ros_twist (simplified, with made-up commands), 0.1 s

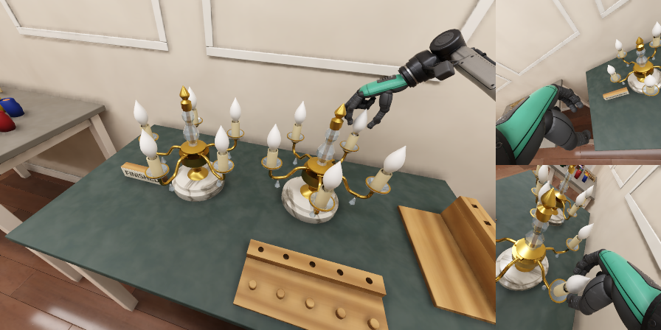R 576 -478 250, -2 3 -100, 63 77 1, 38, tips 15 20 124, 23 73 125, 7 74 125, -10 40 66, -21 39 59. L 536 326 462, 0 0 -100, -98 21 0, 43, tips 15 -18 124, 24 -76 125, 6 -76 125, -10 -40 66, -21 -39 59. Base. Head -14 32. Camera 155 -22 517, 73 -21 -65, -24 -97 4

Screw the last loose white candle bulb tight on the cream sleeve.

right_twist: {linear: {x: 0.007, y: 0.001, z: 0.006}, angular: {x: -0.01, y: -0.02, z: -0.11}}
right_gripper: {position: 0.031}
right_thumb: {thumb_x: 0.000, thumb_y: 0.000, thumb_z: 0.000}
right_index: {index_x: 0.000, index_y: -0.010, index_z: 0.000}
right_middle: {middle_x: 0.000, middle_y: -0.011, middle_z: 0.000}
right_ring: {ring_x: 0.000, ring_y: 0.000, ring_z: 0.000}
right_little: {little_x: 0.000, little_y: 0.000, little_z: 0.000}
left_twist: {linear: {x: 0.000, y: 0.000, z: 0.000}, angular: {x: 0.00, y: 0.00, z: 0.00}}
left_gripper: {position: 0.043}
left_thumb: {thumb_x: 0.000, thumb_y: 0.000, thumb_z: 0.000}
left_index: {index_x: 0.000, index_y: 0.000, index_z: 0.000}
left_middle: {middle_x: 0.000, middle_y: 0.000, middle_z: 0.000}
left_ring: {ring_x: 0.000, ring_y: 0.000, ring_z: 0.000}
left_little: {little_x: 0.000, little_y: 0.000, little_z: 0.000}
cmd_vel: {linear: {x: 0.000, y: 0.000}, angular: {z: 0.00}}
head: {pan: 0.00, tilt: 0.00}
